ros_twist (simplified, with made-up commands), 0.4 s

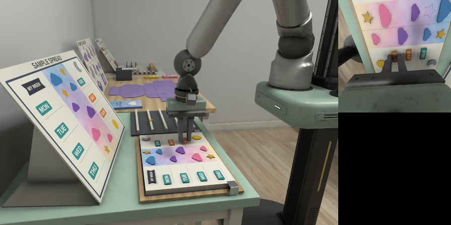R 471 184 39, 0 0 -100, 100 4 0, 15. Base. Camera 602 855 356, -11 -94 -33, -99 12 1

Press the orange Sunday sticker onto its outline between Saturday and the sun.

twist: {linear: {x: 0.000, y: 0.000, z: -0.011}, angular: {x: 0.00, y: 0.00, z: 0.00}}
gripper: {position: 0.014}
cmd_vel: {linear: {x: 0.000, y: 0.000}, angular: {z: 0.000}}
